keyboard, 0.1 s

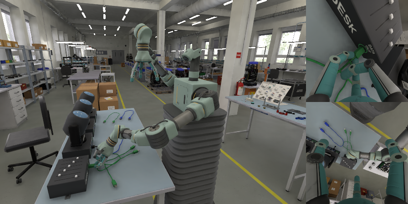R -53 128 897, 0 100 0, 28 0 -96, 142, tips 0 -82 147, 71 41 147, -71 41 147. L -331 609 767, -60 78 -18, -75 -63 -21, 23, tips 0 -28 102, 10 -11 148, -11 -11 148. Base. Camera 1505, 0 29 96, 100 -1 0

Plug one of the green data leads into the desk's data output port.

L> x2 index 14 -10 5 middle -15 -11 6
